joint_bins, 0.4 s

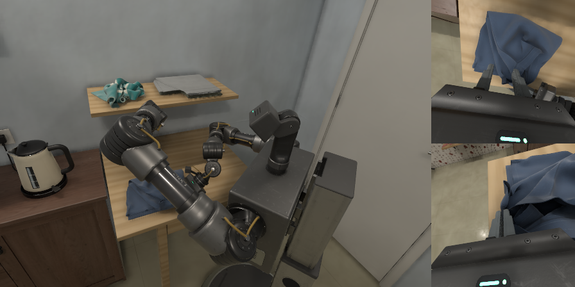R joints 79 15 -83 136 -66 -47 -46, 403 64 853, 39 68 -62, 87 -49 0, 4. L joints 127 9 -115 90 -68 33 -44, 551 82 981, 7 -5 -100, -57 -82 0, 40. Torso joints 590. Base. Camera -48 624 1623, 39 -74 -54, -86 -50 7

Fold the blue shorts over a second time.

134 121 121 131 119 118 151 2 123 111 128 120 121 140 132 92 128 128 128 128
